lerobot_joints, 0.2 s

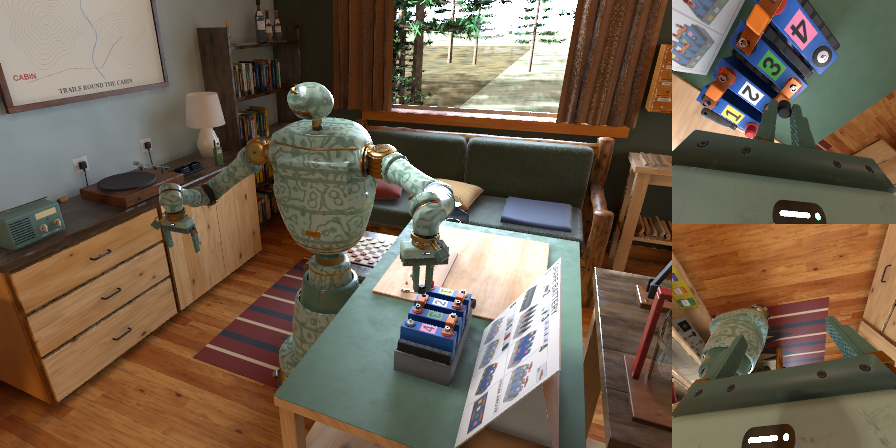R joints 16 51 3 112 163 164 123, 373 -430 50, -9 0 -100, 0 -100 0, 110. L joints 86 52 -57 59 120 -134 -104, 563 491 182, 1 0 -100, 42 -91 0, 19. Torso joints 307. Base. Camera 1545 655 802, -85 -34 -41, -36 93 -2
{"right_j1.pos": 15.5, "right_j2.pos": 50.9, "right_j3.pos": 2.9, "right_j4.pos": 112.4, "right_j5.pos": 163.4, "right_j6.pos": 163.6, "right_j7.pos": 123.4, "right_grip.pos": 100, "left_j1.pos": 86.1, "left_j2.pos": 52.0, "left_j3.pos": -56.6, "left_j4.pos": 58.9, "left_j5.pos": 120.1, "left_j6.pos": -133.6, "left_j7.pos": -103.8, "left_grip.pos": 17, "t1.pos": 306.9, "forward.pos": 0.0, "left.pos": 0.0, "turn_left.pos": 0.0}

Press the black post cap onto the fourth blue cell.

{"right_j1.pos": 15.7, "right_j2.pos": 50.9, "right_j3.pos": 2.7, "right_j4.pos": 112.4, "right_j5.pos": 163.4, "right_j6.pos": 163.7, "right_j7.pos": 123.5, "right_grip.pos": 100, "left_j1.pos": 86.1, "left_j2.pos": 51.9, "left_j3.pos": -56.6, "left_j4.pos": 58.6, "left_j5.pos": 119.9, "left_j6.pos": -133.6, "left_j7.pos": -104.0, "left_grip.pos": 0, "t1.pos": 306.8, "forward.pos": 15.8, "left.pos": -1.8, "turn_left.pos": 0.0}
